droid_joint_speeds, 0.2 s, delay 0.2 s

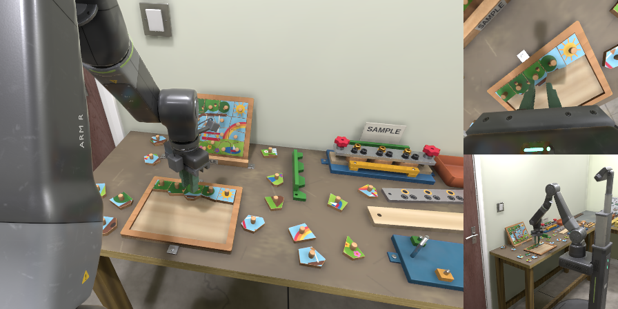R joints -8 40 100 -1 40 39, 501 -6 859, 0 -1 -100, -51 -86 0, 23. Torso joints 449. Base. Camera 27 -186 1331, 79 12 -60, 16 -99 2

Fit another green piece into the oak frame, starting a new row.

[-0.51, -0.02, 0.04, -0.01, -0.03, 0.51, 0.79, 0.000, 0.000, 0.000, 0.00]
